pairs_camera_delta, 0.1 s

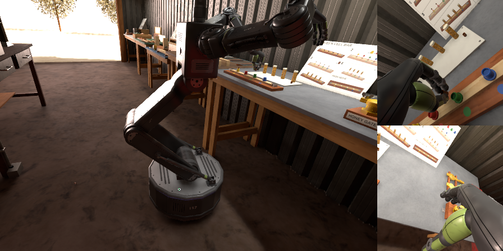R 481 -349 822, -5 89 45, 98 -4 20, 96, tips 15 -12 123, 21 106 124, 4 106 125, -13 107 122, -28 104 102. L 429 -367 1253, 6 75 66, -92 29 -25, 4, tips 15 -36 125, 24 -53 125, 6 -57 126, -10 -41 62, -21 -39 57. Base. Camera 1132, 5 -89 -45

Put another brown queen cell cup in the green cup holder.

R: position x=+1 y=+1 z=-1 | L: position x=+1 y=+8 z=+1 rotation rx=+3.0 ry=-0.2 rz=+0.6 grip=-4 thumb thumb_x=+0 thumb_y=-4 thumb_z=-1 index index_x=+0 index_y=+1 index_z=+0 middle middle_x=+1 middle_y=+4 middle_z=-2 ring ring_x=+0 ring_y=+0 ring_z=+0 little little_x=+1 little_y=+0 little_z=+0 | base forward=+0 left=+0 turn_left=+0.0
